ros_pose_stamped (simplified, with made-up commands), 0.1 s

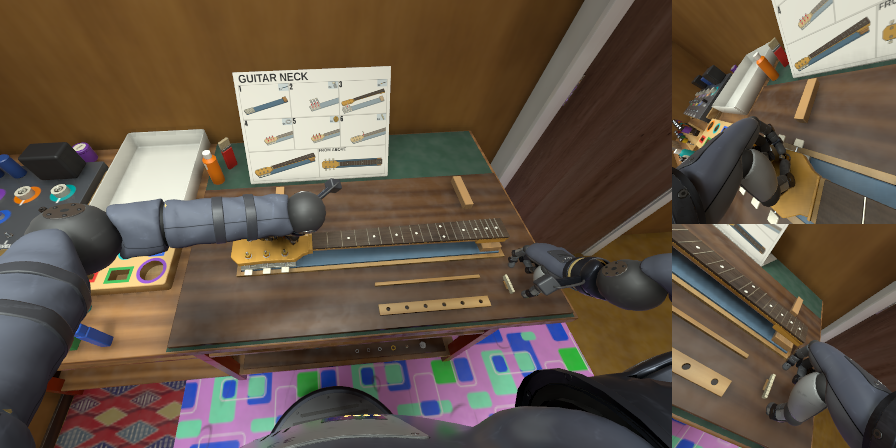R 333 -457 906, 0 0 -100, 100 -9 0, 36, tips 15 11 125, 15 82 126, 6 43 74, -10 40 66, -22 39 60. L 522 52 906, 0 0 -100, -74 -67 0, 1, tips 18 -35 106, 19 -58 108, 7 -44 70, -9 -40 62, -21 -40 56. Base. Head -9 54. Camera 122 -11 1492, 58 -9 -81, -16 -99 0
right_pose: {position: {x: 0.3333, y: -0.4567, z: 0.9060}, orientation: {x: 0.738, y: 0.675, z: 0.001, w: 0.001}}
right_gripper: {position: 0.0362}
right_thumb: {thumb_x: 0.0154, thumb_y: 0.0115, thumb_z: 0.1248}
right_index: {index_x: 0.0154, index_y: 0.0822, index_z: 0.1256}
right_middle: {middle_x: 0.0058, middle_y: 0.0433, middle_z: 0.0742}
right_ring: {ring_x: -0.0099, ring_y: 0.0402, ring_z: 0.0663}
right_little: {little_x: -0.0217, little_y: 0.0395, little_z: 0.0597}
left_pose: {position: {x: 0.5217, y: 0.0523, z: 0.9059}, orientation: {x: -0.913, y: 0.407, z: 0.001, w: 0.001}}
left_gripper: {position: 0.0011}
left_thumb: {thumb_x: 0.0180, thumb_y: -0.0346, thumb_z: 0.1057}
left_index: {index_x: 0.0189, index_y: -0.0577, index_z: 0.1078}
left_middle: {middle_x: 0.0066, middle_y: -0.0437, middle_z: 0.0700}
left_ring: {ring_x: -0.0094, ring_y: -0.0402, ring_z: 0.0621}
left_little: {little_x: -0.0210, little_y: -0.0395, little_z: 0.0562}
base: {forward: 0.0000, left: 0.0000, turn_left: 0.000}
head: {pan: -0.157, tilt: 0.943}

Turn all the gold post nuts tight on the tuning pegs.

right_pose: {position: {x: 0.3336, y: -0.4569, z: 0.9057}, orientation: {x: 0.737, y: 0.675, z: 0.000, w: 0.000}}
right_gripper: {position: 0.0364}
right_thumb: {thumb_x: 0.0154, thumb_y: 0.0113, thumb_z: 0.1248}
right_index: {index_x: 0.0152, index_y: 0.0822, index_z: 0.1258}
right_middle: {middle_x: 0.0063, middle_y: 0.0432, middle_z: 0.0743}
right_ring: {ring_x: -0.0100, ring_y: 0.0402, ring_z: 0.0668}
right_little: {little_x: -0.0212, little_y: 0.0397, little_z: 0.0598}
left_pose: {position: {x: 0.5229, y: 0.0521, z: 0.9057}, orientation: {x: -0.875, y: 0.484, z: 0.001, w: 0.001}}
left_gripper: {position: 0.0000}
left_thumb: {thumb_x: 0.0208, thumb_y: -0.0563, thumb_z: 0.0925}
left_index: {index_x: 0.0233, index_y: -0.0366, index_z: 0.0925}
left_middle: {middle_x: 0.0066, middle_y: -0.0437, middle_z: 0.0679}
left_ring: {ring_x: -0.0099, ring_y: -0.0402, ring_z: 0.0594}
left_little: {little_x: -0.0206, little_y: -0.0401, little_z: 0.0542}
